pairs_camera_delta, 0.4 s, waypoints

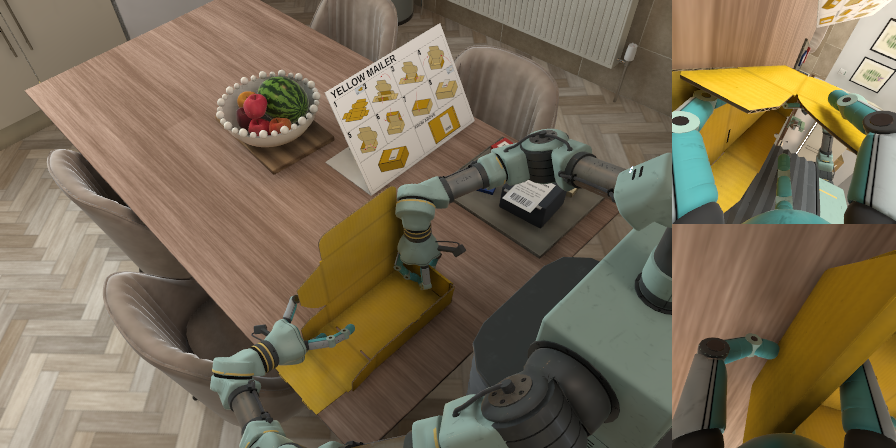R 198 131 1346, 14 74 66, -75 52 -42, 7, tips 0 -14 130, 9 7 129, -7 6 132. L -17 200 1219, 75 -36 56, -45 -89 3, 117, tips 0 63 147, 62 -37 145, -56 -32 147. Base. Camera 1127, -9 -65 -75

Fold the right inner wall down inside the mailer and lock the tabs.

R: position x=+0 y=+0 z=+0 rotation rx=+0.0 ry=-0.6 rz=+0.0 grip=-7 thumb thumb_x=+0 thumb_y=+13 thumb_z=-9 index index_x=-2 index_y=-9 index_z=-3 middle middle_x=+13 middle_y=-14 middle_z=-18 | L: position x=-54 y=+33 z=-47 rotation rx=-2.2 ry=+0.4 rz=-0.4 grip=+15 thumb thumb_x=+0 thumb_y=+1 thumb_z=+0 index index_x=+15 index_y=-11 index_z=-6 middle middle_x=+0 middle_y=+0 middle_z=+0 | base forward=+0 left=+0 turn_left=+0.0
